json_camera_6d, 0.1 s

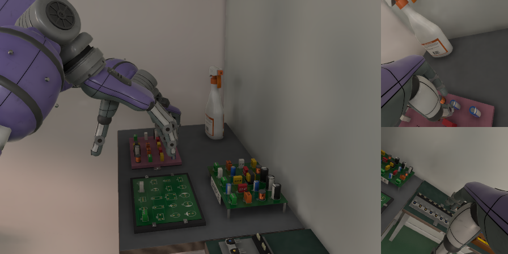R -94 32 632, 1 93 37, 99 -6 14, 96, tips 15 -12 123, 21 106 124, 4 106 125, -13 107 122. L -61 35 1226, 1 92 39, -56 33 -76, 9, tips 15 -30 124, 15 -63 125, 6 -44 74, -10 -40 66. Base. Camera 546, -1 -93 -37
{"right": {"position": [-0.094, 0.032, 0.632], "rotation": [-0.149, -0.362, 0.920, 0.989, -0.062, 0.136], "gripper": 0.096, "thumb": [0.015, -0.012, 0.123], "index": [0.021, 0.106, 0.124], "middle": [0.004, 0.106, 0.125], "ring": [-0.013, 0.107, 0.122]}, "left": {"position": [-0.061, 0.035, 1.226], "rotation": [0.825, 0.208, -0.525, -0.565, 0.327, -0.758], "gripper": 0.009, "thumb": [0.015, -0.030, 0.124], "index": [0.015, -0.063, 0.125], "middle": [0.006, -0.044, 0.074], "ring": [-0.010, -0.040, 0.066]}, "base": [0.000, 0.000, 0.000]}

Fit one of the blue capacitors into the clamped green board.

{"right": {"position": [-0.094, 0.032, 0.632], "rotation": [-0.149, -0.362, 0.920, 0.989, -0.062, 0.136], "gripper": 0.096, "thumb": [0.015, -0.012, 0.123], "index": [0.021, 0.106, 0.124], "middle": [0.004, 0.106, 0.125], "ring": [-0.013, 0.107, 0.122]}, "left": {"position": [-0.061, 0.040, 1.227], "rotation": [0.825, 0.200, -0.528, -0.565, 0.324, -0.759], "gripper": 0.009, "thumb": [0.014, -0.030, 0.125], "index": [0.015, -0.064, 0.125], "middle": [0.006, -0.044, 0.075], "ring": [-0.010, -0.040, 0.067]}, "base": [0.000, 0.000, 0.000]}
